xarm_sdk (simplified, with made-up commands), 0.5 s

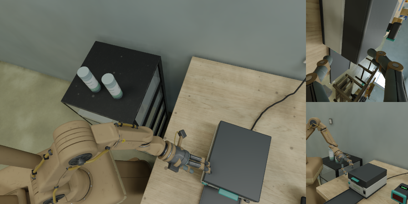R 460 -131 1036, 55 -61 -57, 55 -25 80, 65, tips 0 -51 122, 10 24 125, -10 33 125. Camera 368 -162 1733, 7 41 -91, 90 -41 -12
arm.set_servo_cartesian([459.6, -131.4, 1035.9, 125.6, 11.3, 49.8])
arm.set_gripper_position(525)
arm.move_thumb(0.0, -50.9, 122.2)
arm.move_index(9.7, 24.3, 124.6)
arm.move_middle(-9.7, 33.4, 124.8)

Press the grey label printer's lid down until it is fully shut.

arm.set_servo_cartesian([437.0, -105.6, 1094.0, 125.8, 11.7, 49.9])
arm.set_gripper_position(850)
arm.move_thumb(0.0, -64.9, 122.7)
arm.move_index(9.7, 62.2, 123.4)
arm.move_middle(-9.7, 62.7, 123.5)
